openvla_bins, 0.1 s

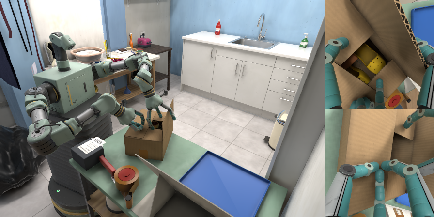R -115 86 1086, 55 46 69, 79 -2 -62, 6, tips 0 -10 143, 11 6 145, -9 6 144. L -3 62 1107, 40 86 32, 85 -22 -47, 122, tips 0 68 147, 60 -35 146, -60 -35 147. Base. Camera 1544, 1 -87 -50

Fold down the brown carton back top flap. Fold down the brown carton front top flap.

128 128 128 128 128 128 42 128 127 128 128 128 128 128 128 128 129 120 131 133 140 145 223 128 128 128 128 129 128 128 129 129 128 128 128
